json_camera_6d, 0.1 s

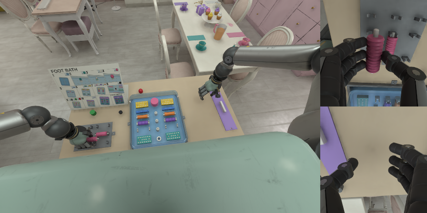R 317 -78 789, -1 47 88, -99 11 -6, 53, tips 0 -36 145, 23 34 147, 0 34 147, -23 34 147. L -399 187 663, 0 45 89, -13 -89 45, 22, tips 0 21 145, 23 -19 147, 0 -19 146, -23 -19 146. Base. Camera 781, 0 -47 -88
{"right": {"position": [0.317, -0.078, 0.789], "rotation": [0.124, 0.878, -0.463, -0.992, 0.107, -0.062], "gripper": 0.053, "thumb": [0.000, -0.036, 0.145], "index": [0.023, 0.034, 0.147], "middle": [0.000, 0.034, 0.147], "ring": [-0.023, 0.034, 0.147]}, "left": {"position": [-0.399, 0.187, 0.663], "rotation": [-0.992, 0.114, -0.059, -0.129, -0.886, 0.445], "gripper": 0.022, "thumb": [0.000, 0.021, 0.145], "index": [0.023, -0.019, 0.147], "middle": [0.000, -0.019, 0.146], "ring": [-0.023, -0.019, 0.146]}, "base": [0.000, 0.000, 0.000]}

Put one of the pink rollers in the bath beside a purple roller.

{"right": {"position": [0.316, -0.078, 0.789], "rotation": [0.124, 0.878, -0.462, -0.992, 0.107, -0.063], "gripper": 0.052, "thumb": [0.000, -0.036, 0.145], "index": [0.023, 0.034, 0.147], "middle": [0.000, 0.034, 0.147], "ring": [-0.023, 0.033, 0.147]}, "left": {"position": [-0.348, 0.174, 0.660], "rotation": [-0.992, 0.116, -0.057, -0.129, -0.894, 0.430], "gripper": 0.007, "thumb": [0.000, 0.010, 0.141], "index": [0.023, -0.014, 0.145], "middle": [0.000, -0.013, 0.145], "ring": [-0.023, -0.014, 0.145]}, "base": [0.000, 0.000, 0.000]}
